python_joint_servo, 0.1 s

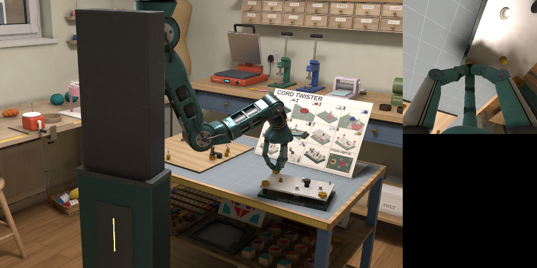R joints 46 16 98 21 -81 150, 411 -290 71, -1 0 -100, -97 23 1, 5, tips 0 -11 152, 9 5 152, -9 5 152. Torso joints 767. Base. Camera -1104 -643 651, 88 37 -29, 40 -92 2
arm.servo_j([0.805, 0.288, 1.715, 0.361, -1.410, 2.616])
arm.gripper.move(0.005)
arm.move_thumb(0.000, -0.011, 0.152)
arm.move_index(0.009, 0.005, 0.152)
arm.move_middle(-0.009, 0.005, 0.152)
torso.move(0.767)
base.move(0.000, 0.000, 0.000)

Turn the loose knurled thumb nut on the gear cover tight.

arm.servo_j([0.786, 0.276, 1.743, 0.290, -1.385, 2.717])
arm.move_thumb(0.000, -0.011, 0.153)
arm.move_index(0.010, 0.006, 0.153)
arm.move_middle(-0.009, 0.006, 0.153)
